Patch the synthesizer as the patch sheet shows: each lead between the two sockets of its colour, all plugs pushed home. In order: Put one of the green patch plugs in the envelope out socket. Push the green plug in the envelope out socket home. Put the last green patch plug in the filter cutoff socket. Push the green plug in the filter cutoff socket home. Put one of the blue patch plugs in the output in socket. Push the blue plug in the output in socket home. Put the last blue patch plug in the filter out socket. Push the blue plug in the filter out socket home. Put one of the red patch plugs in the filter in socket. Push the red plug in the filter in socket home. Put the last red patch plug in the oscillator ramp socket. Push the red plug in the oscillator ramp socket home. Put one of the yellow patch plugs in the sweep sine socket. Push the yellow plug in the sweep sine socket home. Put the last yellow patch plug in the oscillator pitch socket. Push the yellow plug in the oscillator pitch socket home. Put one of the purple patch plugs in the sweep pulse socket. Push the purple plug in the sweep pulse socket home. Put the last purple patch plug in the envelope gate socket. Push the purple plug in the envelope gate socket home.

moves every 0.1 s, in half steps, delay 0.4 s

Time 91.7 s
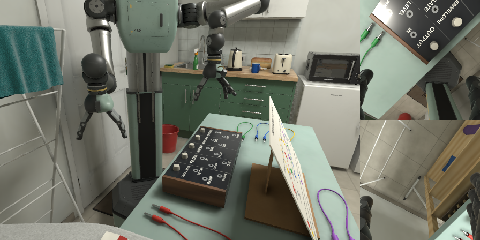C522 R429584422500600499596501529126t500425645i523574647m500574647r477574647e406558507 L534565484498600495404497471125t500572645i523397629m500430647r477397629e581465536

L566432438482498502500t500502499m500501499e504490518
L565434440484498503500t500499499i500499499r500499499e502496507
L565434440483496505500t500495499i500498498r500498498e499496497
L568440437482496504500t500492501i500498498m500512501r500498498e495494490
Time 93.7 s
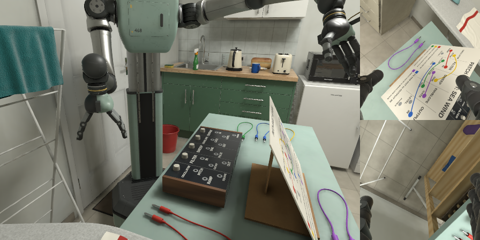C522 R429584422499600499596501529126t500425645i523574647m500574647r477574647e406558507 L614520411492576435410466471099t500559645i523401632m500442647r477401632e576461529

L477512507
L474512508
L473512512
L471512511
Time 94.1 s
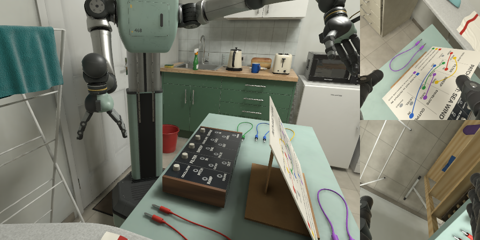C522 R429584423499600499596501529126t500425645i523574647m500574647r477574647e406558508 L616519412493575434411466470099t500559645i523401632m500442647r477401632e576461529

hold
L474512508501502503500
hold
hold
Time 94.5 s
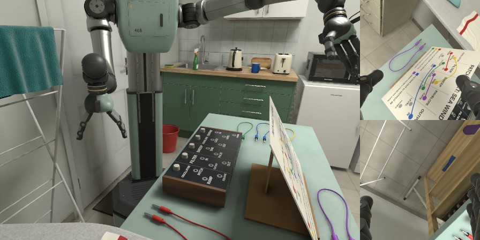C522 R429584422499600499596501529126t500425645i523574647m500574647r477574647e406558507 L615519411493575434411466470099t500559645i523401632m500442647r477401632e576461530

hold
Ri500503499r500503499
Ri500512495r500512495
Ri500518491r500518491 L478510509
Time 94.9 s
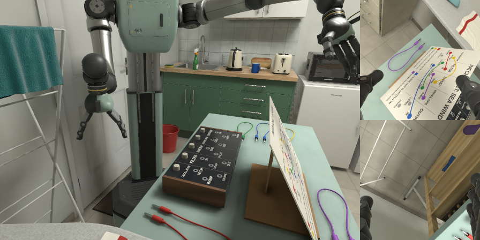C522 R429584423499600499596501529126t500425645i523574647m500574647r477574647e406558507 L614519411493575434411465470099t500559645i523401632m500442647r477401632e577461530

Ri500518490r500518490
Ri500518487r500518487
Ri500513490r500513490
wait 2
L477530541511482504500t500498500i500496497m500501500r500496497
